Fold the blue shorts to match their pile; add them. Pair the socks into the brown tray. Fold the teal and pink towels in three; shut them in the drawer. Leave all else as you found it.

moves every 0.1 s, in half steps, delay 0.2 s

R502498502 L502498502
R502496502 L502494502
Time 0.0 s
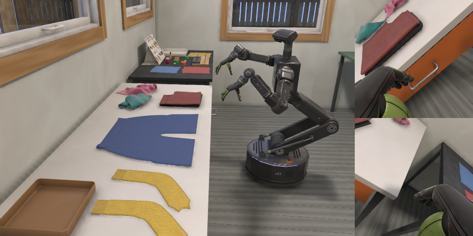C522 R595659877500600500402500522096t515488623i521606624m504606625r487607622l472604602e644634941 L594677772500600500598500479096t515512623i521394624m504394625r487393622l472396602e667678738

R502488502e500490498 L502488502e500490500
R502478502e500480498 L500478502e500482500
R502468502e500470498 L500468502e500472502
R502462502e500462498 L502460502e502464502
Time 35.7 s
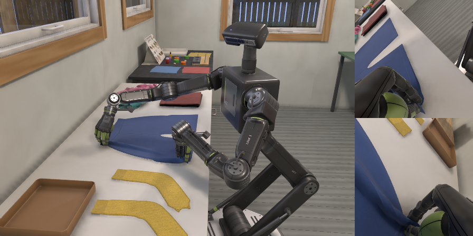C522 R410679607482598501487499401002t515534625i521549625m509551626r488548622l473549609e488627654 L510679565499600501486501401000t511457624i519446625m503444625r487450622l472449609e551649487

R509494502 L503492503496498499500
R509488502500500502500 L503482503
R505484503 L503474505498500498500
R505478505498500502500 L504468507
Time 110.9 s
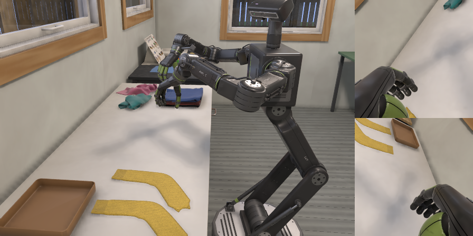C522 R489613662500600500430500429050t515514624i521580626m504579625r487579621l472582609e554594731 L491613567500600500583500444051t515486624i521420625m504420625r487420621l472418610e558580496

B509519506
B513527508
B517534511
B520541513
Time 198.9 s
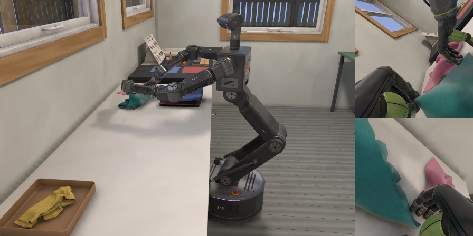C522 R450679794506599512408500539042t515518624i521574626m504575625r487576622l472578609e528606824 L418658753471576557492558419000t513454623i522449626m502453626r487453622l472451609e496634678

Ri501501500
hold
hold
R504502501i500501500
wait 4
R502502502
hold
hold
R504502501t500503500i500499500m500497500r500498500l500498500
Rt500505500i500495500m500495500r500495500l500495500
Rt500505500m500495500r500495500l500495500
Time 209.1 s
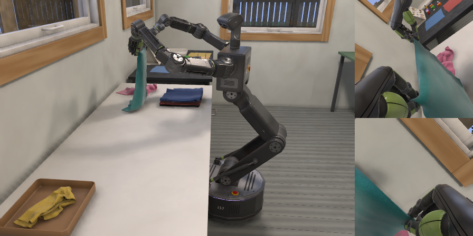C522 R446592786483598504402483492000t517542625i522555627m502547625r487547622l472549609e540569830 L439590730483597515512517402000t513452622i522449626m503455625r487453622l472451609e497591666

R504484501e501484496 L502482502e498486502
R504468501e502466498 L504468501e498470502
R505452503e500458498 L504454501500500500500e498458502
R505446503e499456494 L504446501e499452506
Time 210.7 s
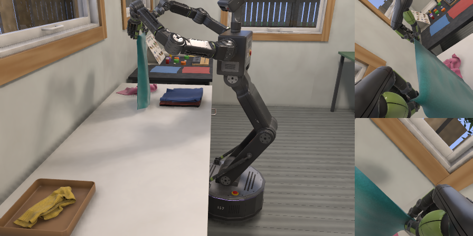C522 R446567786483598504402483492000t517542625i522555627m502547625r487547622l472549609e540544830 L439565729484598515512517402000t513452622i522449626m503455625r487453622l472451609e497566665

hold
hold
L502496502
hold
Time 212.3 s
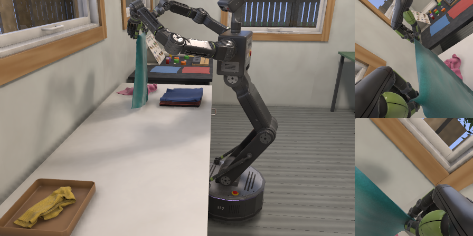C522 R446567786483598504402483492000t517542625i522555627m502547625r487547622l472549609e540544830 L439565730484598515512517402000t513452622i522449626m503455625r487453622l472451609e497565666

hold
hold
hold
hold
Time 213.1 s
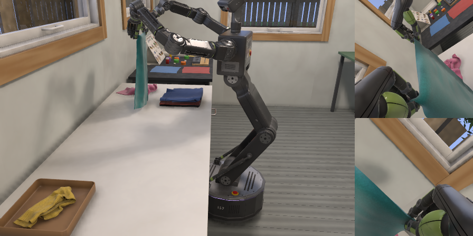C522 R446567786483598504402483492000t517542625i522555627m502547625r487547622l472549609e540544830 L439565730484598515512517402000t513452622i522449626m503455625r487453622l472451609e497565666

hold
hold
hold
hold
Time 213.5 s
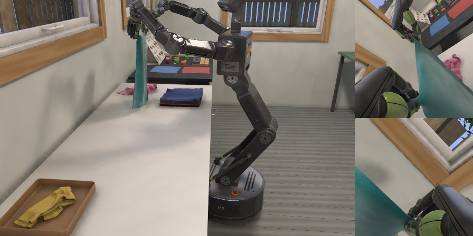C522 R446567786483598504402483492000t517542625i522555627m502547625r487547622l472549609e540544830 L439565730484598515512517402000t513452622i522449626m503455625r487453622l472451609e497565666

hold
hold
hold
hold
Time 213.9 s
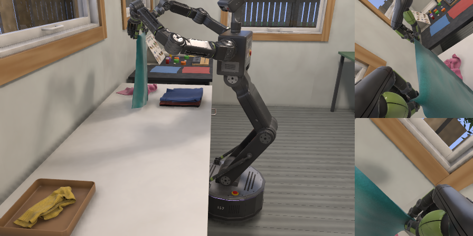C522 R446567786483598504402483492000t517542625i522555627m502547625r487547622l472549609e540544830 L439565730484598515512517402000t513452622i522449626m503455625r487453622l472451609e497565666

hold
hold
R512482499 L512482499
R518466496 L518468500
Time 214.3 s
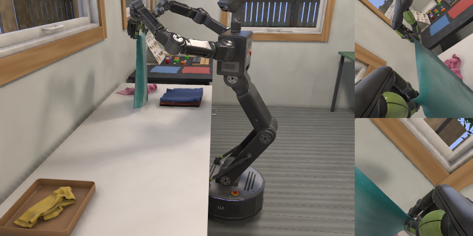C522 R446567786483598504402483492000t517542625i522555627m502547625r487547622l472549609e540544830 L439565730484598515512517402000t513452622i522449626m503455625r487453622l472451609e497565666

R521458495500500502500 L522460499500500500500
R521462493 L522464499
R516476496 L515476501
hold
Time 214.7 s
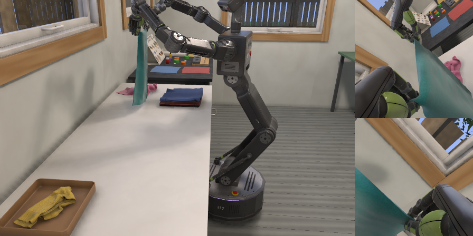C522 R449560785482598504402482492000t517542625i522555627m502547625r487547622l472549609e541541829 L442559729484597515513517402000t513452622i522449626m503455625r487453622l472451609e497563666

L502498502
hold
hold
B500502500
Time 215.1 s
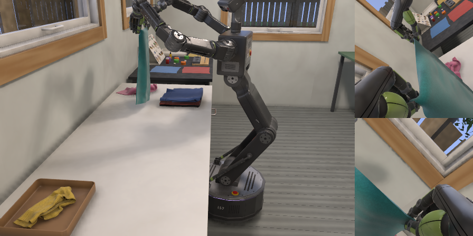C522 R450558785482598504402482492000t517542625i522555627m502547625r487547622l472549609e542540829 L442557729484598515513517402000t513452622i522449626m503455625r487453622l472451609e497562666

B499505501
B498509501
B497514502
B497518503
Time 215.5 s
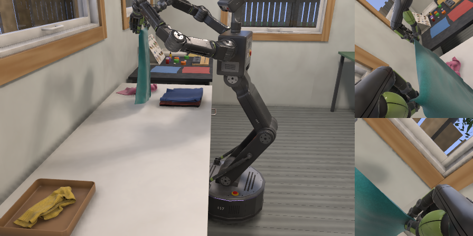C522 R450558784482598504402482492000t517542625i522555627m502547625r487547622l472549609e542540828 L442557728484598515513517402000t513452622i522449626m503455625r487453622l472451609e497562665

B496521503
B496524504
B495528504
B494532505
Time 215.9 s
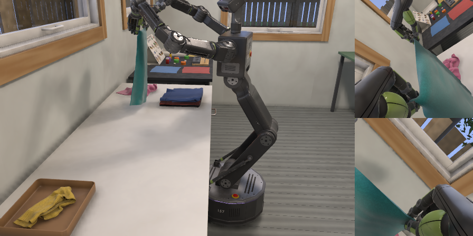C522 R448558774482598504402482491000t517542625i522555627m502547625r487547622l472549609e540540820 L441557718484598515514517402000t513452622i522449626m503455625r487453622l472451609e497562657

B493535505
B493538505
B493541506
B492543507
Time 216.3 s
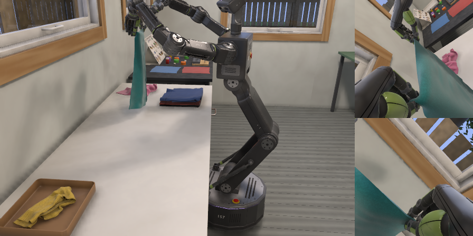C522 R445558758482598504402482490000t517542625i522555627m502547625r487547622l472549609e536540805 L439557701483598515515517403000t513452622i522449626m503455625r487453622l472451609e496562642

B491546507
B491549507
B491551507
B490554508
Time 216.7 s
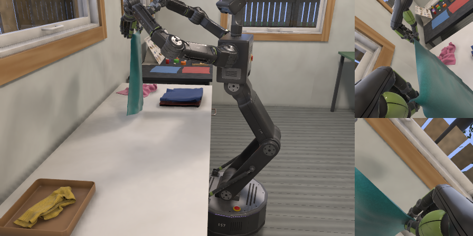C522 R442559735482598503402482488000t517542625i522555627m502547625r487547622l472549609e532540785 L437557679483598514517517403000t513452622i522449626m503455625r487453622l472451609e495562621

B489555508
B489557509
B489558509
B489560509
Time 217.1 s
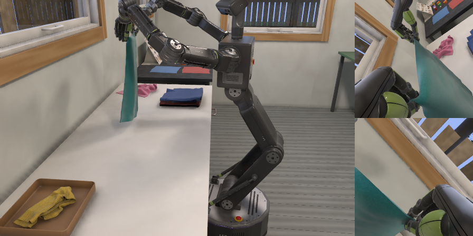C522 R438559707482598503403482486000t517542625i522555627m502547625r487547622l472549609e528540760 L435557651483598514519517403000t513452622i522449626m503455625r487453622l472451609e494562595

B489561509
B489561509
B488562509
B488562509
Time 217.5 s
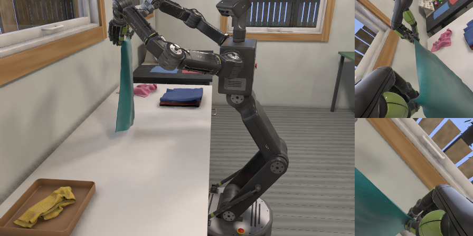C522 R435558676482598502403482483000t517542625i522555627m502547625r487547622l472549609e523540732 L433557620482598513522517404000t513452622i522449626m503455625r487453622l472451609e494562566

B488562509
B488562509
B488561509
B489561509
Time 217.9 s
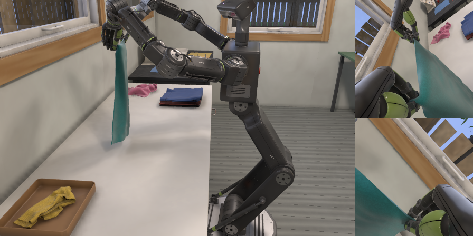C522 R433558644482598502404482480000t517542625i522555627m502547625r487547622l472549609e519540703 L432557588482598513525517405000t513452622i522449626m503455625r487453622l472451609e494562536

B489560509
B489559509
B489557508
B490556508
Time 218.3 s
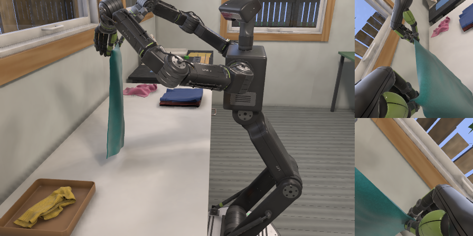C522 R431558613482598501404482478000t517542625i522555627m502547625r487547622l472549609e516540674 L432557556482598513527517405000t513452622i522449626m503455625r487453622l472451609e496562506

B490554508
B490552508
B491549507
B491547507
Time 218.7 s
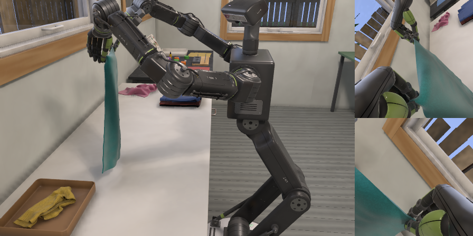C522 R431558584482598501405482475000t517542625i522555627m502547625r487547622l472549609e514540647 L433557528481598512530517406000t513452622i522449626m503455625r487453622l472451609e498562479

B492544507
B492541506
B493538505
B494535505
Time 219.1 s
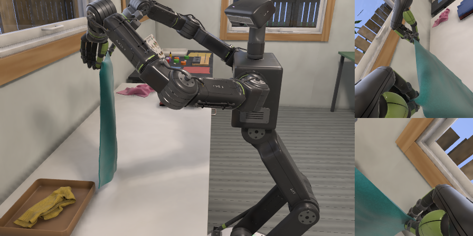C522 R431558560482598501405482473000t518542625i522555627m502547625r487547622l472549609e512540624 L435557504481598512532517407000t513452622i522449626m503455625r487453622l472451609e500562456

B494532505
B494529504
B495525504
B496521503
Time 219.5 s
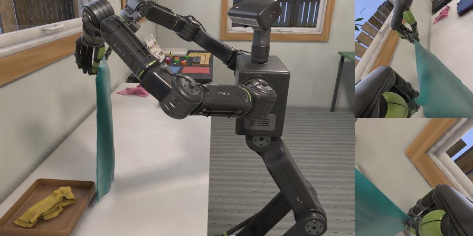C522 R431558543482598500406482472000t518542625i522555627m502547625r487547622l472549609e512540607 L436557487481598511533517407000t513452622i522449626m503455625r487453622l472451609e502562439

B497518503
B498514502
B498510501
B499506501
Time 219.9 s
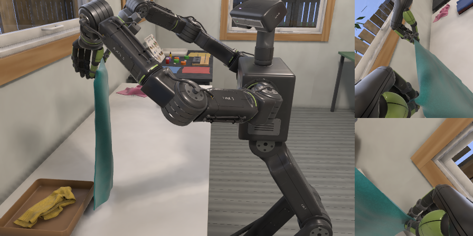C522 R432558533482598500406482471000t518542625i522555627m502547625r487547622l472549609e512540597 L437557476481598511534517407000t513452622i522449626m503455625r487453622l472451609e504562428

hold
hold
hold
R523498513500500498500 L519498512498502498500
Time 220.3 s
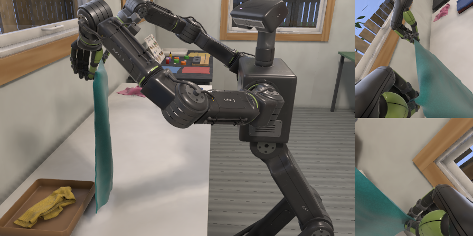C522 R432558530482598500406482471000t518542625i522555627m502546625r487547622l472549609e511540594 L437557474481598511534517408000t513452622i522449626m503455625r487453622l472451609e504562425

R543498519502500498500 L535498521498504498500
R553496525502500498500 L543498525498506498500
R553498527501500496500 L543498527496506499500
R551498527 L541498528495506497500
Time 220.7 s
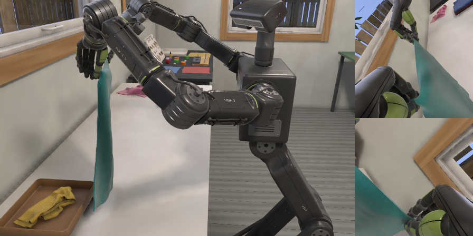C522 R437559533483598501406484471000t518542625i522555627m502546625r487547622l472549609e513539598 L441557477482598510532516407000t513452622i522449626m503455625r487453622l472451609e505562424

R547500528501500496500 L539498528497506497500
R547500526501500496500 L539498528498508498500
R549498526501500496500e522492532 L539500528498508498500
R551496525501498496500e522492532 L541498526495506497500
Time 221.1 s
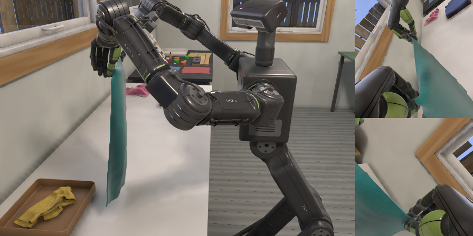C522 R447559539485599501405486471000t518542625i522555627m502546625r487547622l472549609e517538607 L450558483484598508528513405000t513452622i522449626m503455625r487453622l472451609e506563423

R551498527501498496500e520496532 L541498526495506497500
R549498528501500496500 L539498528498506498500
R549500528501500496500 L539498528498506498500
R549500526501500496500 L539498528497506497500
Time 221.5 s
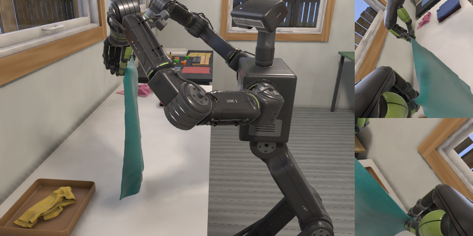C522 R458559544488599502405489470000t518542625i522555627m502546625r487547622l472549609e521537615 L458558488486599506523509403000t513452622i522449626m503455625r487453622l472451609e506563423

R549498526501500496500 L541498528495506497500
R549498528501500496500 L541498528496506499500
R549498528501500496500 L541498528498506498500e499492504
R549498526501500496500 L541498528497506497500e501488504
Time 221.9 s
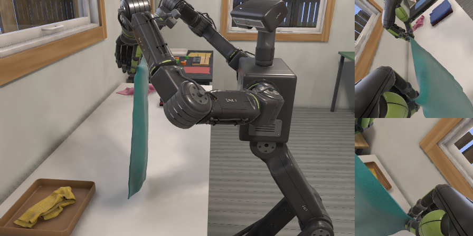C522 R468559550491600503405492470000t518542625i522555627m502546625r487547622l472549609e526537622 L466558494487599504519507402000t513452622i522449626m503455625r487453622l472451609e506562423

R549500526501500496500 L541498526495506497500
R549500526501500496500 L539498526496506499500
R549498526501498496500 L539498528498506498500
R549498526501498496500e528500524 L539498528497508497500
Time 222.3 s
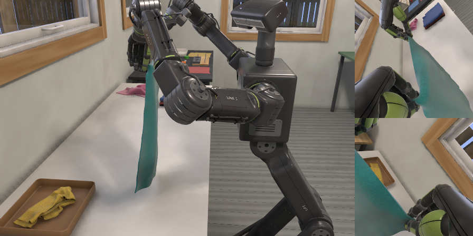C522 R479559555493600503405495470000t518542625i522555627m502546625r487547622l472549609e531538629 L474558499489599502515503401000t513452622i522449626m503455625r487453622l472451609e506560424

R549500526503500495500 L541498526497508497500
R549500526503500495500 L541498526498506498500
R547500524501500496500 L538498522498504498500
R530498516 L524498515498504498500
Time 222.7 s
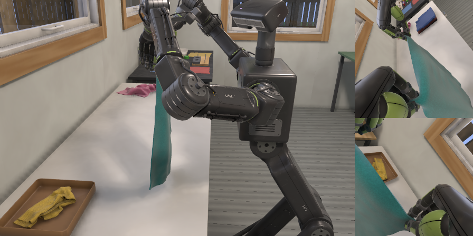C522 R489560561496600505405498470000t518542625i522555627m502546625r487547622l472549609e537538634 L483558505491600500510501400000t513452622i522449626m503455625r487453622l472451609e504558426

R512496506500500498500
hold
hold
hold
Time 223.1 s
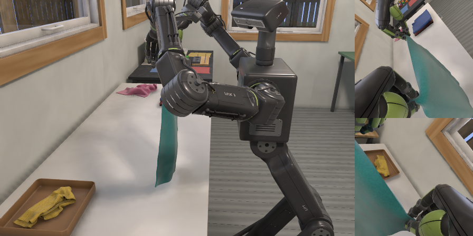C522 R494559564498600504405500470000t518542625i522555627m502546625r487547622l472549609e541539638 L487558508491600499508500400000t513452622i522449626m503455625r487453622l472451609e504557428

R504498499
hold
hold
hold
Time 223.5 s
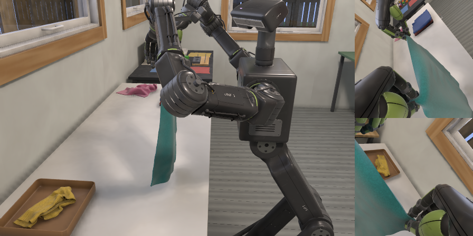C522 R494560564498600505405500470000t518542625i522555627m502546625r487547622l472549609e541539637 L486558508491600499508500400000t513452622i522449626m503455625r487453622l472451609e504557428

hold
hold
R502498498 L503498497
L503498497
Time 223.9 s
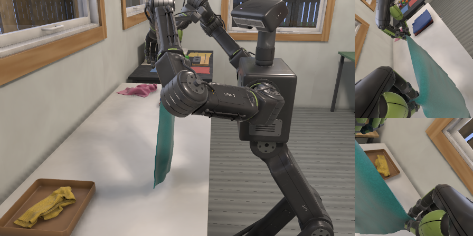C522 R494560564498600505405500470000t518542625i522555627m502546625r487547622l472549609e541539637 L486558508491600499508500400000t513452622i522449626m503455625r487453622l472451609e504557428

R502498498
hold
hold
hold
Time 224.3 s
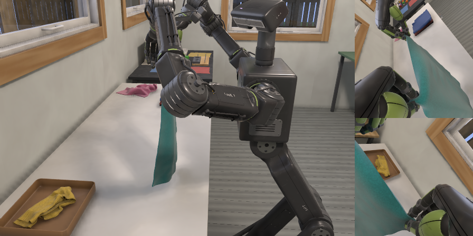C522 R494560563498600505405500470000t518542625i522555627m502546625r487547622l472549609e540539637 L486558507491600499508500400000t513452622i522449626m503455625r487453622l472451609e504557428

R498508502 L496508501
R492518502 L490518500
R488522503 L488522501
R488520503 L488520503
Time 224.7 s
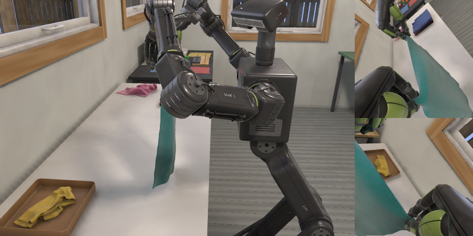C522 R493561563498600505405500470000t518542625i522555627m502546625r487547622l472549609e540539637 L485560507491600499508500400000t513452622i522449626m503455625r487453622l472451609e504558428

R488520503 L488520503
R490520502 L490520500
R490520502 L490520500
R488520501 L488520501
